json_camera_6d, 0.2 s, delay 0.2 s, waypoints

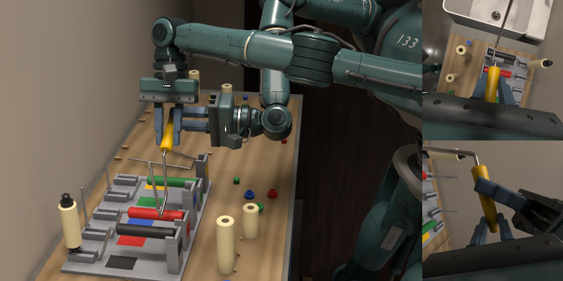R -72 -46 1181, -99 -5 15, -7 -72 -69, 23. L -86 -3 1132, -4 99 11, -99 -5 15, 23. Base. Camera 807, -2 -88 -48
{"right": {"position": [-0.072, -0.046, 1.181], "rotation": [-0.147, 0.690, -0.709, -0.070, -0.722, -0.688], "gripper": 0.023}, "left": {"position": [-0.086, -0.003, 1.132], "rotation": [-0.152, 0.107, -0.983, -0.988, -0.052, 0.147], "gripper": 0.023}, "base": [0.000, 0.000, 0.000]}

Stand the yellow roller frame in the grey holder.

{"right": {"position": [-0.072, -0.047, 1.181], "rotation": [-0.150, 0.688, -0.710, -0.070, -0.724, -0.686], "gripper": 0.048}, "left": {"position": [-0.086, -0.003, 1.132], "rotation": [-0.154, 0.107, -0.982, -0.988, -0.052, 0.149], "gripper": 0.000}, "base": [0.000, 0.000, 0.000]}
